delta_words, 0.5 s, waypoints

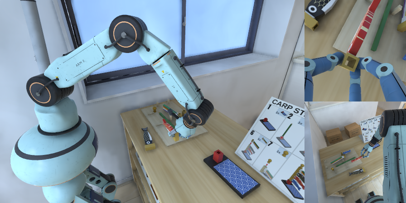R 92 513 620, -22 81 54, 93 0 37, 10, tips 0 -28 146, 5 2 146, -4 2 146. Base. Camera 606, -3 47 88, 100 7 0

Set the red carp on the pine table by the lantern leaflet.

R right 24 down 15 near 129 tipright 1 open 14t500526488i470483472m530483472 B500501500
